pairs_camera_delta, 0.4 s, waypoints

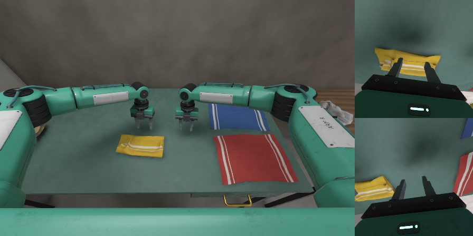R 45 54 764, -2 81 58, 100 7 -6, 45. L -177 45 774, -3 81 59, 99 8 -7, 60. Base. Head 0 50. Camera 1505, 0 -64 -77

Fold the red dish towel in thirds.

R: position x=+1 y=+0 z=+0 | L: position x=+1 y=+0 z=+0 | base forward=+8 left=-73 turn_left=-0.2 | head pan=+0.0 tilt=+0.1
